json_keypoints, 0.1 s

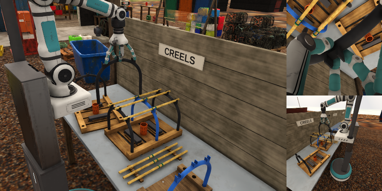R 420 -2 580, 1 1 -100, 25 97 1, 15, tips 0 -15 146, 89 -29 145, 8 13 145, -8 13 146, -89 -29 145. Base. Camera -328 -1001 967, 62 64 -45, 73 -68 3
{"arm": {"points": [418.5, -3.3, 699.5, 415.3, -19.1, 579.3, 424.0, 14.6, 579.7], "thumb": [0.0, -14.8, 145.8], "index": [88.7, -29.3, 144.7], "middle": [8.2, 13.3, 145.4], "ring": [-8.4, 13.3, 146.3], "little": [-89.1, -28.7, 144.7]}, "base": [0.0, 0.0, 0.000]}

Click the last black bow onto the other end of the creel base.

{"arm": {"points": [415.8, 51.9, 685.8, 412.1, 34.4, 565.5, 422.4, 72.4, 566.1], "thumb": [0.0, 19.3, 117.8], "index": [88.8, -29.4, 144.7], "middle": [-3.8, -14.7, 123.5], "ring": [4.7, -17.6, 121.3], "little": [-89.2, -28.7, 144.6]}}
